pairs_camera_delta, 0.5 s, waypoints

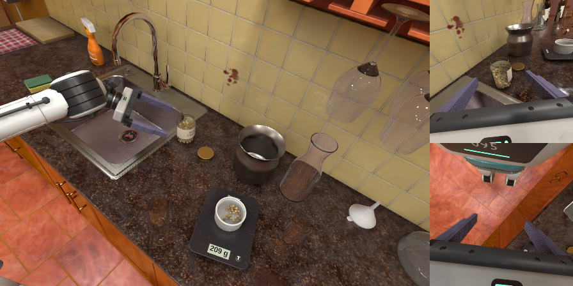R -306 209 269, -12 68 73, 9 -72 68, 128. L -174 -82 856, 88 33 36, 0 74 -68, 128. Camera 677, 12 -68 -73

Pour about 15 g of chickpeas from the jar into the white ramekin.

R: position x=+0 y=+0 z=+0 | L: position x=-4 y=-3 z=-4 rotation rx=-0.1 ry=+0.2 rz=+0.1
